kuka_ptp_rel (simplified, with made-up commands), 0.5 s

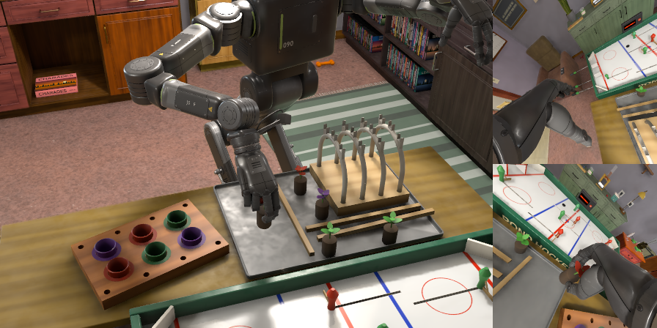R joints 78 67 -73 91 63 -62 36, 561 -418 152, 0 0 -100, 99 -15 0, 29, tips 15 24 124, 24 67 126, 6 68 125, -10 41 61, -21 40 56. L joints 100 10 -48 66 47 -106 38, 599 81 426, -1 0 -100, -100 0 1, 96, tips 15 12 123, 21 -106 124, 4 -106 125, -13 -107 122, -28 -104 102. Torso joints 286. Base. Camera 1406 -931 979, -71 40 -58, 50 87 -2

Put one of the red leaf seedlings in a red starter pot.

R: PTP_REL {A1 -0.91, A2 9.85, A3 -2.03, A4 -3.94, A5 1.68, A6 3.60, A7 1.30}
R: GRIP(14.2)
L: PTP_REL {A1 -0.03, A2 0.03, A3 0.00, A4 -0.08, A5 0.01, A6 0.07, A7 -0.07}
